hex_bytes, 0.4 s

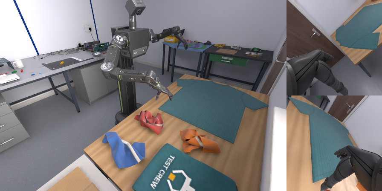R 129 540 796, 0 100 0, 100 0 9, 81, tips 13 -10 103, 18 89 104, 3 90 105, -11 90 102, -24 88 86. L 406 373 1514, 0 100 0, -77 0 64, 81, tips 13 10 103, 18 -89 104, 3 -90 105, -11 -90 102, -24 -88 86. Base. Camera 1412, -1 54 84, 100 3 0

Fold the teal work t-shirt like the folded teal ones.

8048017FB8008008000008008008008008008008008008008008008008008008008C97229117F48B57E6000800800800800800800800800800800800800800800800800800800
